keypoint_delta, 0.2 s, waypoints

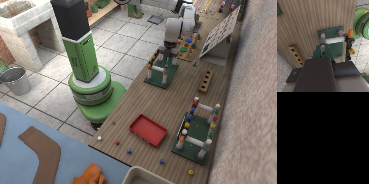R 166 660 821, 0 100 0, -90 0 43, 18. Base. Camera 837, 1 74 68, 100 -1 0

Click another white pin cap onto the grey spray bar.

R500509500485501508516501492 B500500500
